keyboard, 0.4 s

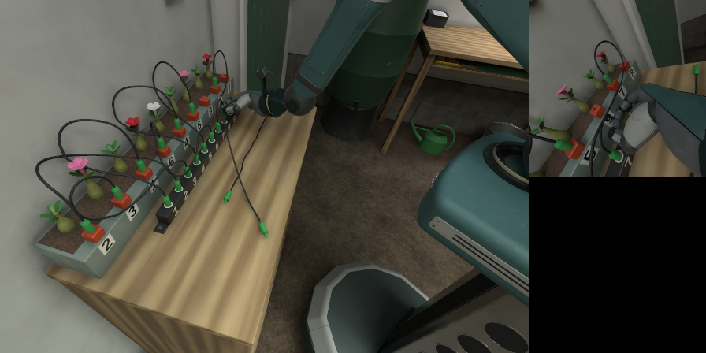R -100 417 646, -92 36 -14, -3 29 96, 0, tips 18 39 107, 20 50 107, 6 45 63. Base. Camera 1335, 4 72 69, 100 -6 0

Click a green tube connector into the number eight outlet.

> f8
